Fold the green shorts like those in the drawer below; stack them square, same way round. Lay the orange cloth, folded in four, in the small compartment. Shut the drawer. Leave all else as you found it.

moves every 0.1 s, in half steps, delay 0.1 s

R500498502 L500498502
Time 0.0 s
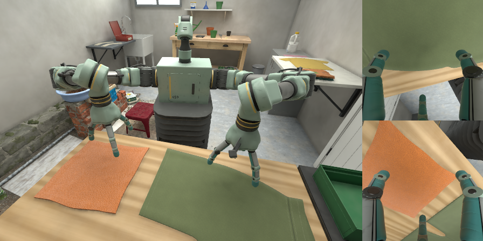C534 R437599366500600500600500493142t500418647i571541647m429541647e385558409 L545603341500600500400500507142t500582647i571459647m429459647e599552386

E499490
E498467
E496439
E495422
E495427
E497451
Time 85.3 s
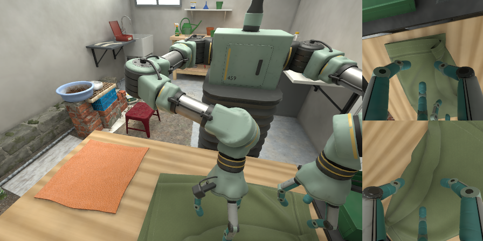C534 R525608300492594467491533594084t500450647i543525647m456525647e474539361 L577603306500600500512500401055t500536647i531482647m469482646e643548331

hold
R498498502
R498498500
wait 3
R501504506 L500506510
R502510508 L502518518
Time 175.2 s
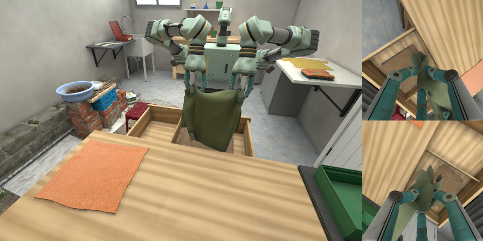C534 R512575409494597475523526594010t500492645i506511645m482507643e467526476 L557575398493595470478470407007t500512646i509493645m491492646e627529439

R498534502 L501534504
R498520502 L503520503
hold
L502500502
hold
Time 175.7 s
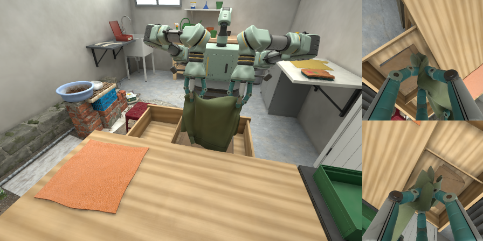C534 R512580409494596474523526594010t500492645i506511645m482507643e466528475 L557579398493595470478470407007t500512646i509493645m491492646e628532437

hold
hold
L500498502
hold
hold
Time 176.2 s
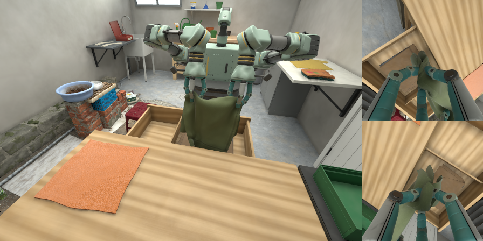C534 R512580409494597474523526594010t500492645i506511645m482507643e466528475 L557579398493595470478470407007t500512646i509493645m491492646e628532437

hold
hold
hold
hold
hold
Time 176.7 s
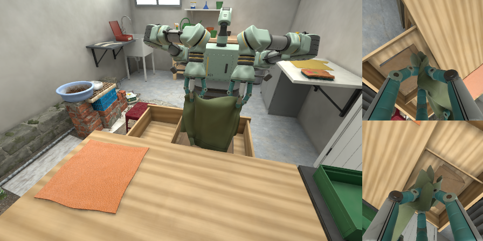C534 R512580409494597475523526594010t500492645i506511645m482507643e466528475 L557579398493595470478470407007t500512646i509493645m491492646e628532437

hold
hold
hold
hold
hold
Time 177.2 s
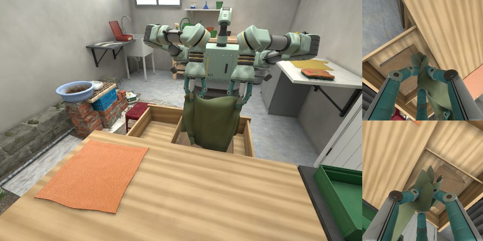C534 R512580409494597475523526594010t500492645i506511645m482507643e466528475 L557579398493595470478470407007t500512646i509493645m491492646e628532437

R499504494 L501504494
R498510482 L498510484
R496518466 L498520472
R494524454500500500500 L495528462
R495532452 L497536460
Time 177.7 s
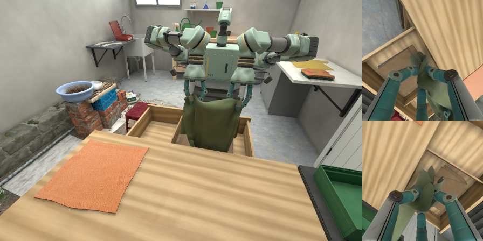C534 R511582404494597475523526594010t500493644i502512644m482506643e468530472 L557582394493595471478470407007t500512646i509493645m491492646e626534436

R496538454 L496540464
R496540466500500500500 L499544476
R497542478 L499544486498500500500
R498544490 L501548496
R500550498 L500550502
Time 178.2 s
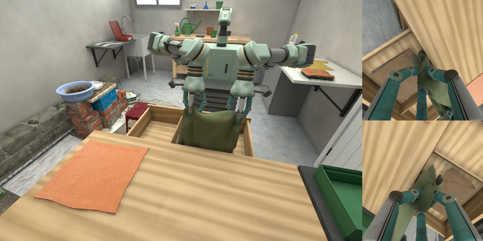C534 R510592397494597475522525594010t500493644i502512644m482506643e471537468 L556592388493595470478469407007t500512646i509493645m491492646e625541434

R498554502 L501556506
R499560504 L502556508
R499560504 L502558510
R501562506 L502556510
R501558506 L502554510
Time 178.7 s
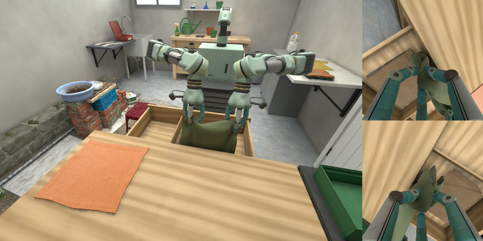C534 R510605397494597475522526594010t500493644i502512644m482506643e469544466 L556605389493595470478469408007t500512646i509493645m491492646e627548432

R502556508 L503552512
R501550512 L504548518
R502548520 L505548523502500500500
R505546530 L507544529
R507544539 L508544535
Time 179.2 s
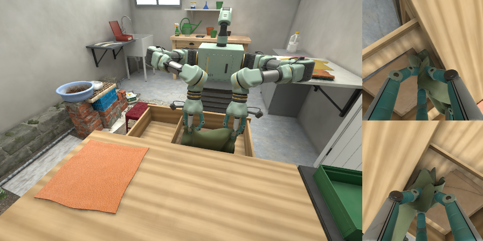C534 R511617399494597475522526594010t500493644i502512644m482506643e467551466 L557616392493595470478470407007t500512646i509493645m491492646e628555431

R510542545 L509542541502500500500
R512540551 L510540545
R512540555 L511540547504500499500
R513538557 L513538548
R512538555 L513538548
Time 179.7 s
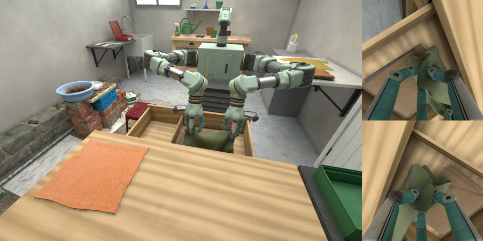C534 R513626409494597475522526594010t500493644i502512644m482506643e462556467 L559626401493596472478471407007t500512646i509493645m491492646e632560431

R512534553 L511536549502500500500
R510534551 L511534547504500499500
R510532551502500500500 L511532547
R512532551504500499500 L511532547506500499500
R512530553504500499500 L511530547
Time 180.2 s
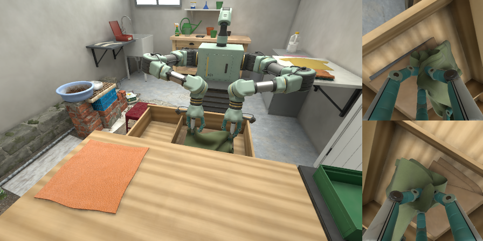C534 R516634420494597475522525594010t500493644i502512644m482506643e460560468 L562634411494596474477473406007t500512646i509493645m491492646e634565431

R512530555504500499500 L511530549506500499500
R512528555504500499500 L512528551506500499500
R512526555 L512528551
R512526555504502499500 L512526551504500499500
R510524555504502499500 L512526553504500499500
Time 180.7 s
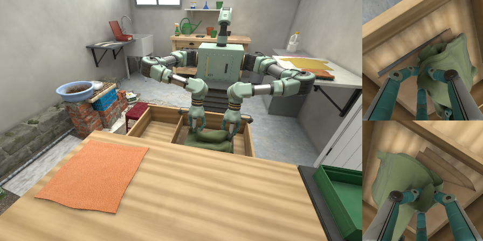C534 R519641432495597478522523595010t500493644i502512644m482506643e458564468 L564641421495597477477476406007t500512646i509493645m491492646e636569431

R512522555504500499500 L512522553506500499500
R513522557504500499500 L512522553506500499500
R513522557504500499500 L512522553506500499500
R513520559506500499500 L512520555e500514500
R513518557 L512518555504500499500
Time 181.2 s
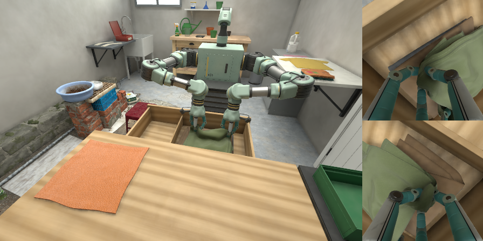C534 R521646443496598480523520595010t500493644i502512644m482506643e458568468 L567646432495598480477480405007t500512646i509493645m491492646e636573431

R513516557504500499500 L512516555504500499500
R512514553504500499500 L511514549504500499500
R510510545 L510512543504500499500
R506508536 L510508533
R503504522 L505504521
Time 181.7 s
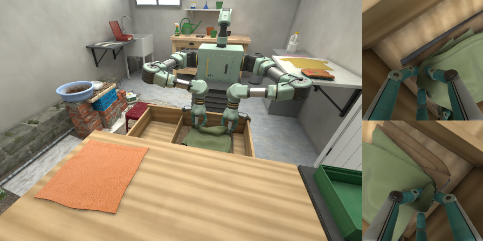C534 R524649453496598483523518596010t500493644i502512644m481505643e459572468 L569649442496598482477482404007t500512646i509493645m491492646e636576431

hold
hold
Ri474474470
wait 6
R501498504502500500500t500523483i477476474m529489481 L503500503502500500500t500473482i470519473m531521471
R501498504504500499500t500503495i495487491m514498494 L503500503504500499500t500493493i488509489m512510488
R501498506t500476502i523503502m492511503 L503498505506500499500t500519500i516493500m485494499
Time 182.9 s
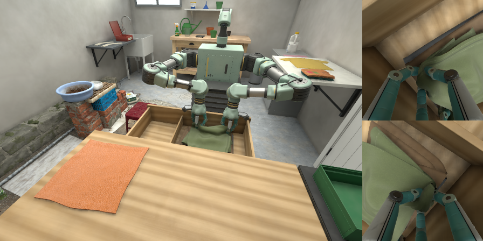C534 R524649454497599484523517596010t500491644i502512643m481504643e459572468 L569649443496598483477482404008t500513646i509494645m491492646e636576431

R499498506504500499500t500470502i535510503m482517504 L501498506506500499500t500529501i528485502m472487501
R499496504504500499500t500466502i537513503m479519504 L501496504506500499500t500531501i532482503m469484502
R499496504504500499500t500480500i524510501m480515501 Li520488502m474487501
R500496502504500499500t500492500i509504500m490507500 L501496504504500499500t500506500i508496500m491495500
R501496504504500499500t500501500i500501500m499500500 L501496504504500499500t500499500i501500500m499500500
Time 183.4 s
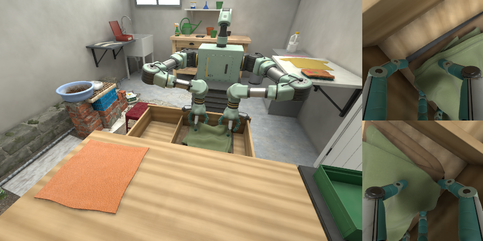C534 R524649455497599487523514596076t500455646i540522646m459525646e458573468 L570649444497599487477486404075t500546646i538478647m459476646e637576431

R501496504504500499500m503497500 L501496506504500499500t500495500i493504499m508505499
R501496504504500499500t500501500 L501496504504500499500t500488498i483510496m518510497
R501496504504500499500m502498500 L501496504504500499500t500481496i475514492m525514493
R501496504504500499500 L501496504504500499500t500486497i483509495m517510495
R499496504504500499500 L501496506504498499500t500492499i493504499m508505499
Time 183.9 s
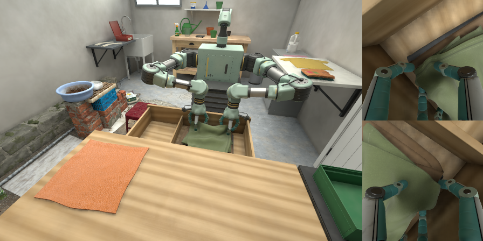C534 R524649456498599490523510597071t500457646i538522646m462522646e458573469 L570649445498599490477489403031t500528643i518490641m481489642e637576431

R499496504504500499500 L501496506504498499500t500515503i522487506m479488505
R499496504504500499500 L501496506504500499500t500519504i527485506m476486506
R501496504504500499500 L501496504506500499500t500515502i520489503m483490503
R501496506504502499500 L501496504t500505500i506497500m494497500
R501496506504502499500 L501496504504500499500t500499500m500501500
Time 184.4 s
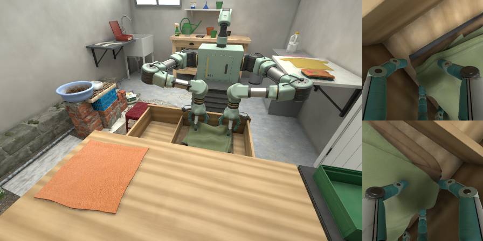C534 R524648457498600493523507597071t500457646i538522646m462522646e458573469 L570649445498600493477493403073t500544646i539477647m462478647e637576432

R499496506504500499500 L501498506504500499500i498501500m501501500
R499496504504500499500 L501498506504500499500
hold
hold
hold
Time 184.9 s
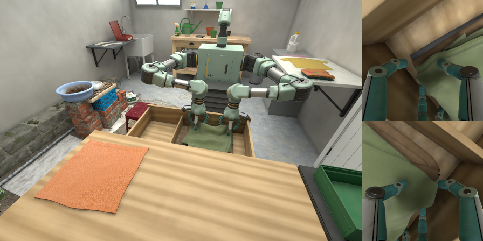C534 R524648457499600495524505597071t500457646i538522646m462522646e457573469 L570649446499600495477495403070t500543647i538479647m463479647e637576432

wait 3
R500498500
hold
hold
R500498502
L500496502
Rt500495500i504502500m496502500 Lt500504500i503498500m497498500
R501498504502500500500t500488500i510506500m490506500 L500496502502500500500t500513500i510494500m489494500
R501498504504500499500m490506500 L501498504504500499500t500512500i510494500
R501498504508500498500i507504500 L501498504508500498500
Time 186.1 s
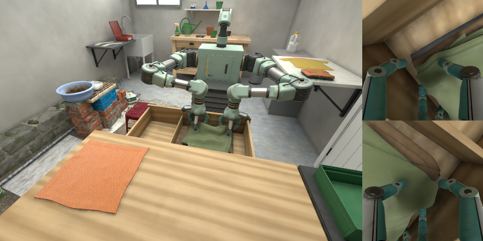C534 R524648457499600496524504597084t500449647i543525647m457525647e457573469 L570648446499600496477496403083t500550647i543475647m457475647e638576432

R499498504510500498500t500497500 L501498504510500498500
R499498506512498497500 L501496504512500497500
R499496506512498497500 L501496504512502497500
R501496506512500497500 L501496506514500497500t500501500
R499494506512500497500 L501494506512500497500
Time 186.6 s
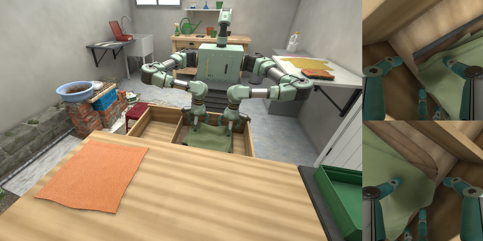C534 R524648458501600504523496597094t500445646i548528646m452527646e457573469 L571648447501600503477504403094t500555647i548473647m452473647e638577432

R499490504510500498500 L503490505512500497500
R498486502508500498500 L503486503
R498484502506500499500 L502484502506500499500
R499484504506500499500 L502484502506500499500
R499484504 L502484502
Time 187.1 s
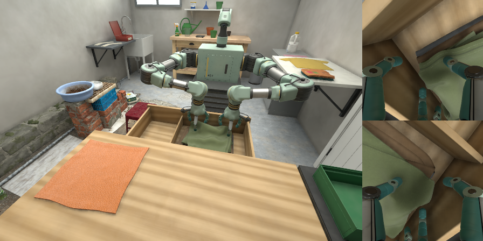C534 R524646459502599510523490597094t500445646i548528646m452527646e456573470 L571646448502599510477511403094t500556647i548473647m452473647e638576432

R498484502 L502484502
R498484502 L502482502
R498484502 L502482502
R498484502498500500500 L502482502498500500500
R498484502 L502484502
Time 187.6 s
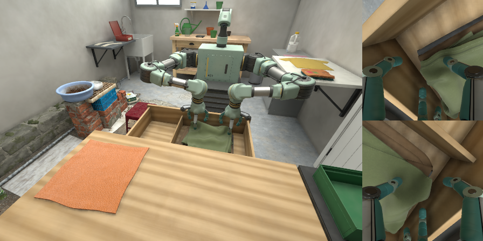C534 R524643459503599511523488597094t500445646i548528646m452527646e456571470 L572643448503599512477512403094t500556647i548473647m452473647e639574432

R498484502 L502484502
R498482502498500500500 L502484502498500500500
R498482502 L500484502
R498484502 L500484502
R498484500 L500482500498500500500
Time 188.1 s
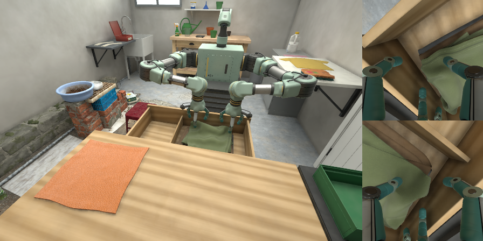C534 R523640459502599510523490597094t500445646i548528646m452527646e455568471 L572640447502599511477511403094t500556647i548473647m452473647e639572432

R498484500498500500500 L500482500
R498484500e504480499 L502484500
R498484500e504482499 L502484500498500500500
R498484500498500500500e504484499 L502484500
R500486500e502494500 L500486500
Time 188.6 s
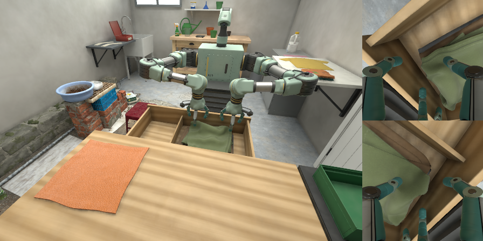C534 R523637459502600509523491597094t500445646i548528646m452527646e455565471 L572637447502600510477510403094t500556647i548473647m452473647e640569432

L500488500
R500492500
R498496502
hold
hold
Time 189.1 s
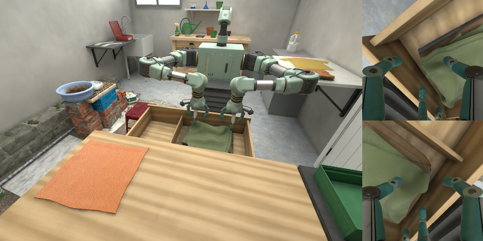C534 R523636459502600509523491597094t500445646i548528646m452527646e455564471 L572635447502600509477509403094t500556647i548473647m452473647e640568432

R493486497496500501500t500504500i497498500m503498500 L503488497496500499500t500497500i497502500m503501500
R484474493494500501500t500512500i490494500m510494500 L506478490494500499500t500488500i490506500m510505500
R470458486490500502500t500512500i490494500m511494500 L512462481490500500500i490506500m510506500
R461450482488500503500t500512500i490494500m511494500 L515456474488500503500t500489500i490506500m510506500
R451452476488500503500t500503500i495497500m505497500 L519456467488500503500t500497499i496502499m504502499
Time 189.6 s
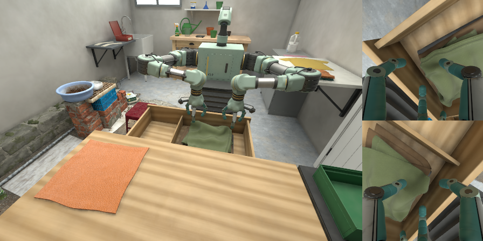C534 R518630456501600504523496597071t500457647i538522647m462522647e452560474 L574631443502600504477505403072t500544647i538478647m461478647e642564433

R446460471491500504500t500514497i481489495m518490495 L522462460490500502500t500486497i482510495m518510495
R439472467t500501500i498499500m502499500 L524468453492500502500t500497500i498501500m502501500
R436478463t500514497i485491496m515491496 L525474449t500486497i484509496m516509496
R433480458t500497501i506503502m495503502 L527480447t500502501i505497502m496498502
R433482456t500497501 L528482444
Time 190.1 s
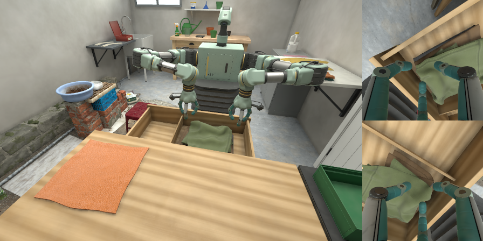C534 R506624449499600500523500597043t500469645i525514644m475514644e445554481 L579624433500600499477499403044t500532645i525486644m475485644e648559436

R430484452 L529484440t500506502
R428488453 L531484438m496498501
R429490450 L531488438
R432492452 L527492440
R443494458498500500500 L523494448
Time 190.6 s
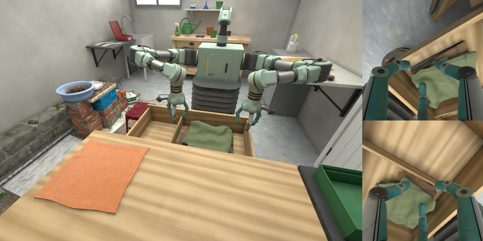C534 R490622438499600500523500597059t500462647i533519646m468519646e440553486 L585622420500600500477500403059t500538647i533481646m467481647e653557438

R454496469 L519496459
R473496481 L513496477
hold
hold
hold
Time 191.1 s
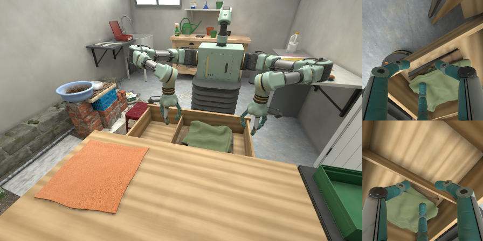C534 R484622433499600500523500597059t500462647i533519646m468519646e440553487 L588622414500600499477499403059t500538647i533481646m467481647e654556438

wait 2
R514498507t500502500i497499500m503498500 L490498509t500498500i498501500m503501500
R529500512t500508498i490494497m510494497 L479500517t500492498i491505498m510506497
R549502518t500503499i496498499m504498499 L463504529t500497499i497502499m504502499
R560504521t500509498i489494497m511494497 L457508536t500492498i490506497m510506497
R571508525t500497501i504502502m495503502 L448514543t500503501i503498501m496498501
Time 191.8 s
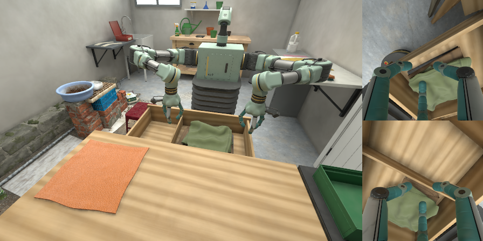C534 R489622435499600500523500597047t500467645i527515645m474515645e442553485 L584622417500600499477499403047t500533645i528484645m474485645e650557436

R576514528 L447518547
R576518528500500498500 L448522549502500500500
R574522528 L451524548
R572524529i501501500 L453526546m498499501
R570528529 L455530547
